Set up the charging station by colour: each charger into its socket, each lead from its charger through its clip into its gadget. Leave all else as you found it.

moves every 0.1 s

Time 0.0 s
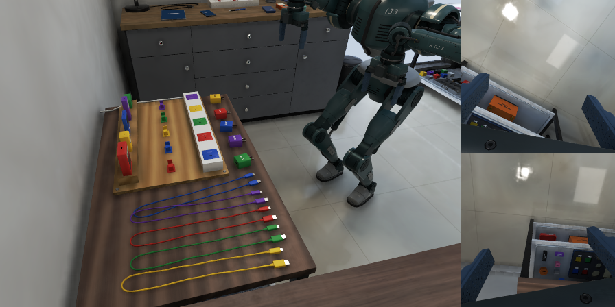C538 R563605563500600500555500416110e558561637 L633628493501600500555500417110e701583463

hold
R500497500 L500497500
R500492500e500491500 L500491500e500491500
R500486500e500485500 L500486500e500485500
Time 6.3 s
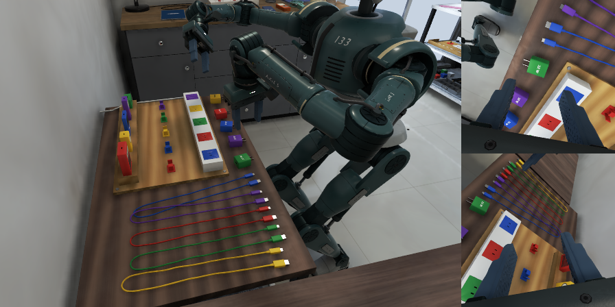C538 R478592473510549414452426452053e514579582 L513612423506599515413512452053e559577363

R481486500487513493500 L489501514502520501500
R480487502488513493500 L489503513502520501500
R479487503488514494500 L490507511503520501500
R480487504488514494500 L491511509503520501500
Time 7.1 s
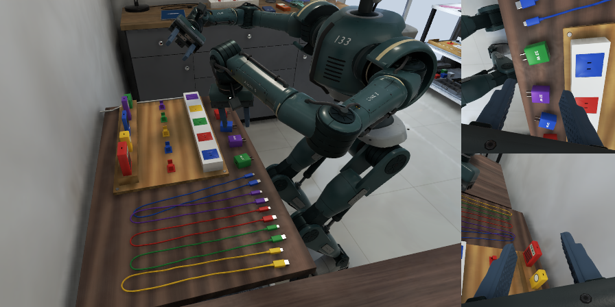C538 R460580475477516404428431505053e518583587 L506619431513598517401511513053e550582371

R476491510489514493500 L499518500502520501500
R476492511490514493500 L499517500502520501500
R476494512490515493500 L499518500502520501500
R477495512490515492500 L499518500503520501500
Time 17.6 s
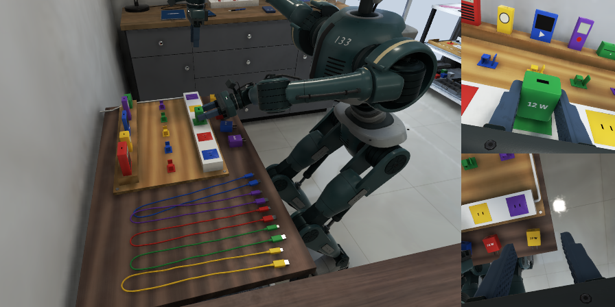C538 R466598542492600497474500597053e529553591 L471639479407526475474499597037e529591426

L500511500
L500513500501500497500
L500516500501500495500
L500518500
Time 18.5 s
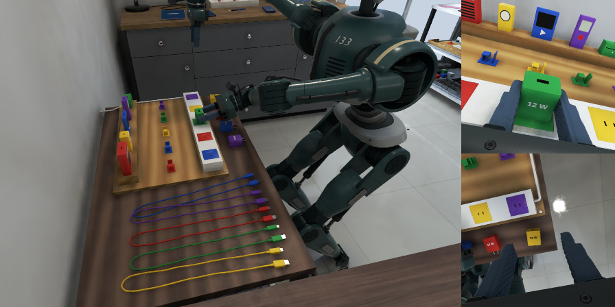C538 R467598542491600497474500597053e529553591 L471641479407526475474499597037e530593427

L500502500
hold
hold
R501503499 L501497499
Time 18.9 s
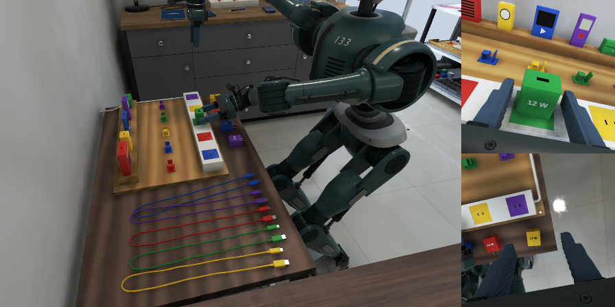C538 R466598542492600497474500597053e529553591 L471642479407526475474500597056e530593427

R501516496501501497500 L506485499501500498500e498486495
R503531493502502493500 L513472497501500495500
R507543491502503491500e486514494 L517467485502500491500
R511550491502504490500 L520468472503500488500
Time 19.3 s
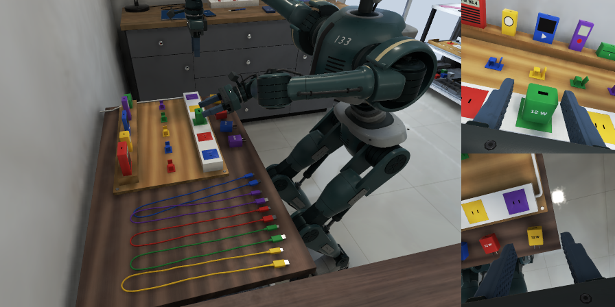C538 R468609540500600500476500597053e525556589 L476632477409533476474500597057e529585421

R515551493502504490500 L520471460504500486500
R518549495502503490500 L520477456504500486500
R520549498502503490500 L518481454503500486500
R519548499502503490500 L517483453503500485500
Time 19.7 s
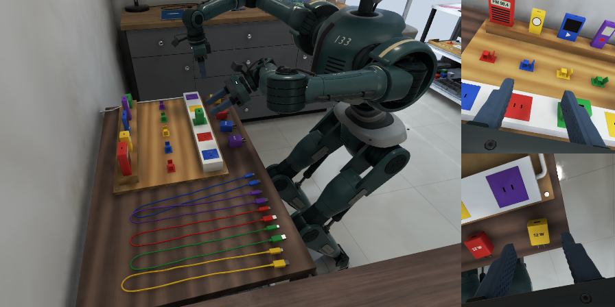C538 R475630538515599503481500598053e521563587 L485622460417552479475499597056e533576399

R515541499501503491500 L516484451503499485500
R510531500501503492500 L516486451503499486500
R506517500 L516487450503500486500
R502505500 L515488450504500486500
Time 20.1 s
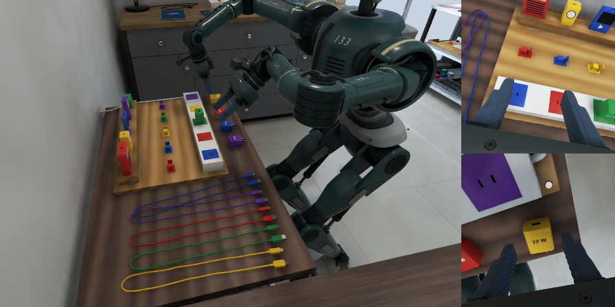C538 R480644538525597504485500599053e518568585 L492615440430569482474500597056e546570377

R500500500500500500500 L515488450504499486500
L515488451503499485500
R500500500 L515488451503500485500
L515488450503500486500
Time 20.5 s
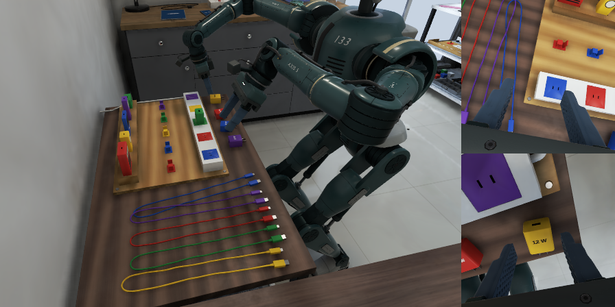C538 R480644538526597504485500599053e518568585 L498610419446583486474500597056e563568361

L515488450503500486500
L515488451503500485500e535495483
L515488450503500485500
L515488450503500486500
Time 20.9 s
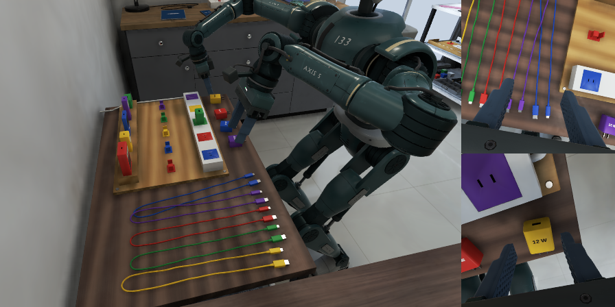C538 R480643538525597504485500599053e518568585 L504606401462592490474500597056e579567353

L515488451503500486500
L514488452503500485500
L512491460503500485500
L509493470503499487500
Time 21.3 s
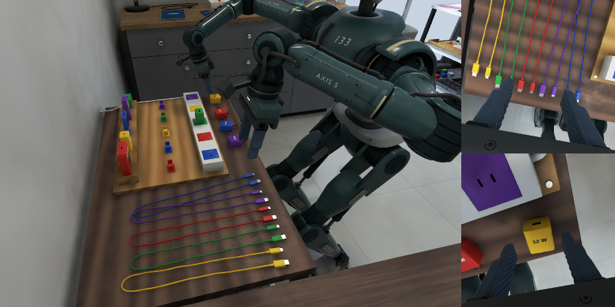C538 R480643538525597504485500599053e518568585 L511600379484599497474499597056e585567351

L505496484501500492500
L502499494500500497500
hold
hold
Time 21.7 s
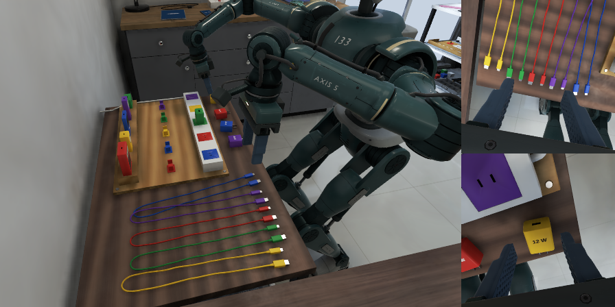C538 R480643538525597504485500599053e518568585 L513599375492600498474500597056e584567351

hold
R506511501500502500497
R512522502500503500500
R512526502
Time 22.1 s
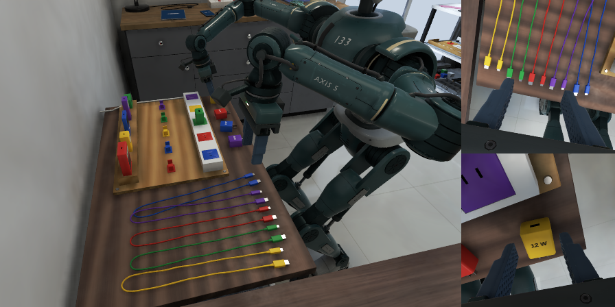C538 R483649538526597503488500599050e519570586 L513599375491600498474500597056e584567351

R507522501
R504517500
R503512500
R502506500
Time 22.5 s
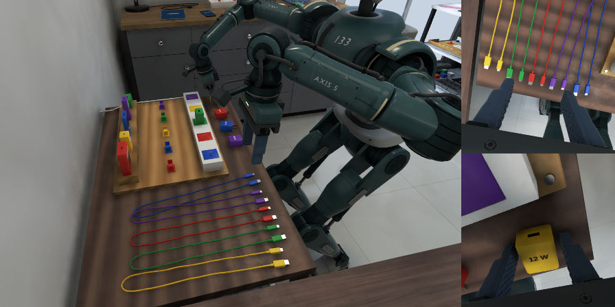C538 R485655538526597503488500599050e519573587 L513599375491600498474500597056e584567351

hold
hold
R500500500500500500460
R500500500500500500460
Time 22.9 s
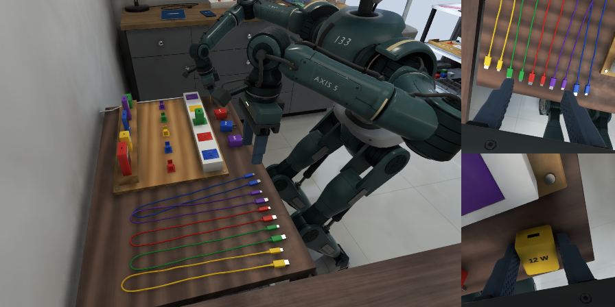C538 R485656539526597503488500599039e519573587 L513599375491600498474500597056e584567351

R500500500500500500460
R500500500500500500490
R500500500500500500490
R500500500500500500490
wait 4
R500492499499500505500
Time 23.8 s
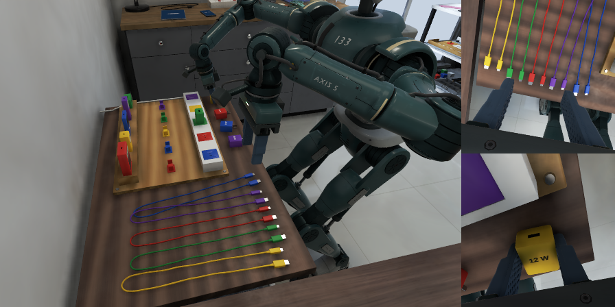C538 R485656539525597503488500599037e519573587 L513599375491600498474500597056e584567351

R501483497498499511500
R501476496497499516500
R500474494497499518500
R498474492497499519500
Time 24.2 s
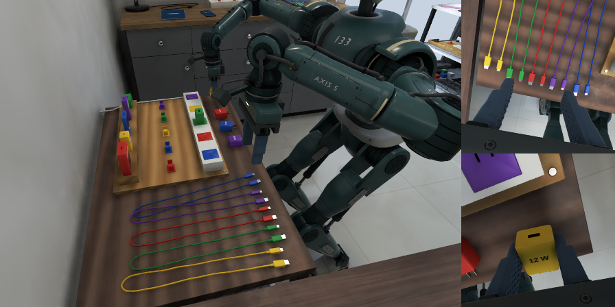C538 R485646536502600499486501599037e527571594 L513599375491600498474500597056e584567351

R497475489497499520500
R496478485496498520500
R495480483496498520500
R493482480496499520500
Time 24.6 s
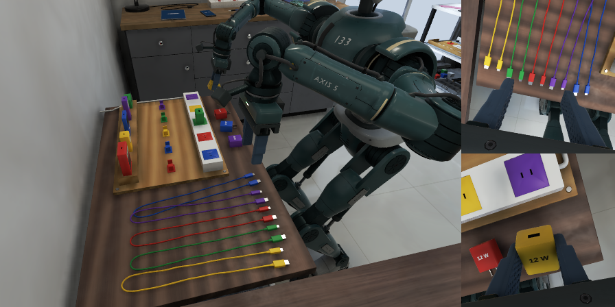C538 R484638531476597494483502599037e533571599 L513599375491600498474500597056e584567351

R492484479496499520500
R492487477497498519500
R491489477497498519500
R490490477497499520500
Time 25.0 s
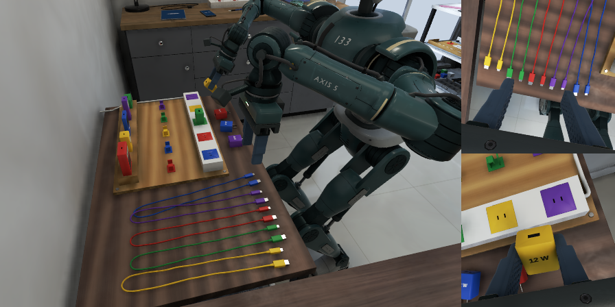C538 R480631521447584488481502598037e532571598 L513599375491600498474500597056e584567351

R490490476496499520500
R489491476496498520500
R488493477496498520500
R486496478497499520500e480506484
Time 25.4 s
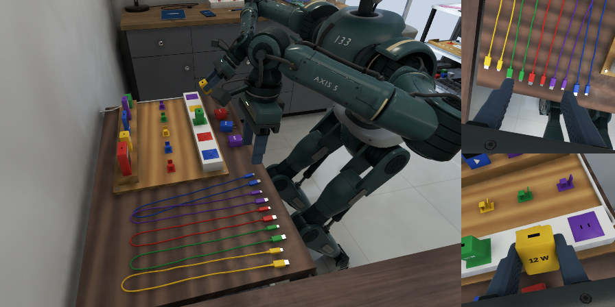C538 R476628512429568482478502598037e526573594 L513599375491600498474500597056e584567351

R484500479497499521500e478509481
R481506483496499521500e480513481
R481511487496498520500e484519484
R484512492497498520500
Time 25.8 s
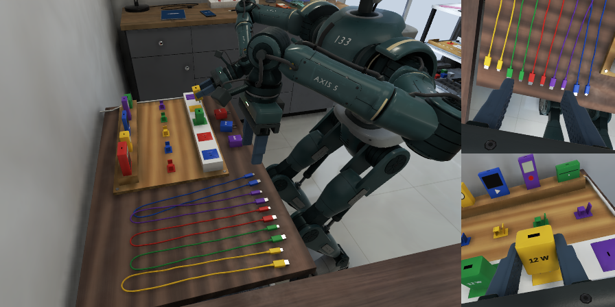C538 R468632504411540477476501597037e518578586 L513599375491600498474500597056e584567351

R489510496497498519500
R495505498498499513500
R498501499
hold
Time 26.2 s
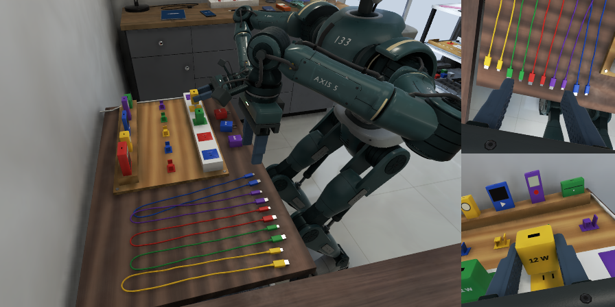C538 R466634503407526475474500597037e516585583 L513599375491600498474500597056e584567351

hold
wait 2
R500506501499500499500
R501511502
R500511502
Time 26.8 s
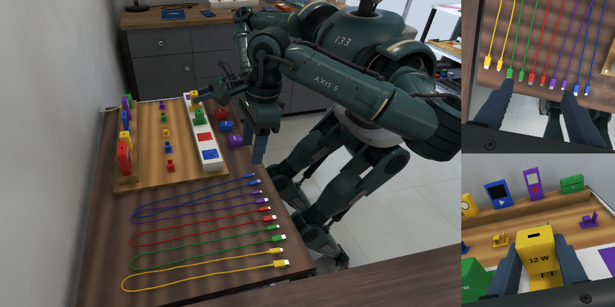C538 R466636503407526475475501597037e516585583 L513599375491600498474500597056e584567351

R500507501
R500506500500500499500
R500508500
R500507500
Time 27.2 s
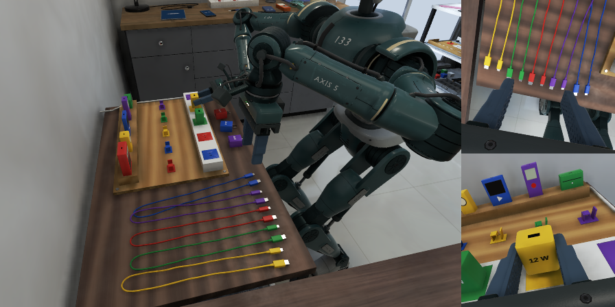C538 R466638504407526475475501597037e516587583 L513599375491600498474500597056e584567351

hold
L499500500
hold
hold
R500508500
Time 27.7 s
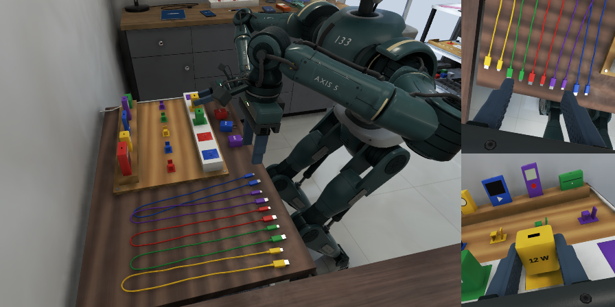C538 R466638504407526475475501597037e516587583 L513599375491600498474500597056e584567351

R500511500
R500512500501500498500
R500514500501500497500
R500516500501499496500
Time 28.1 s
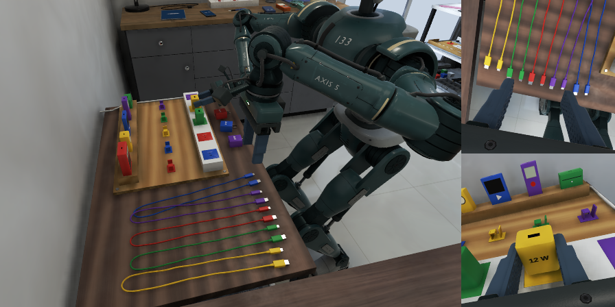C538 R466640503406525475475501597037e515588582 L513599375491600498474500597056e584567351

R500518500501499495500
R500518500
hold
R500514500501500495500
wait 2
R500508500500500497500
